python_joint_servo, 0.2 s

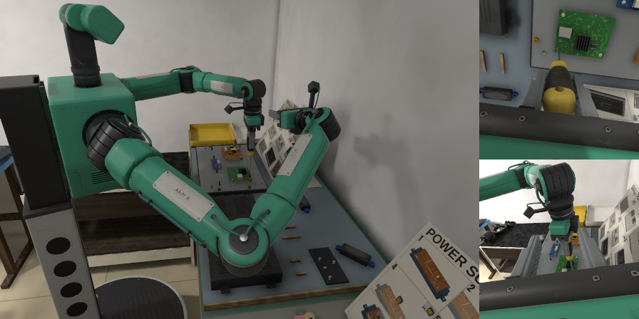R joints 51 61 -28 101 -38 67 -55, 562 -258 381, 8 99 -14, 100 -8 0, 49. L joints 93 9 -86 85 -88 94 -126, 580 -65 197, 0 0 -100, 37 93 0, 33. Torso joints 649. Base. Camera -14 -1014 684, 45 78 -45, 87 -49 3
right.servo_j([0.885, 1.058, -0.496, 1.771, -0.670, 1.164, -0.955])
right.gripper.move(0.049)
left.servo_j([1.616, 0.150, -1.504, 1.476, -1.535, 1.647, -2.192])
left.gripper.move(0.033)
torso.move(0.649)
base.move(0.000, 0.000, 0.000)

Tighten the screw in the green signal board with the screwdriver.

right.servo_j([0.886, 1.059, -0.496, 1.773, -0.670, 1.163, -0.954])
left.servo_j([1.620, 0.152, -1.500, 1.477, -1.532, 1.653, -2.307])
left.gripper.move(0.000)
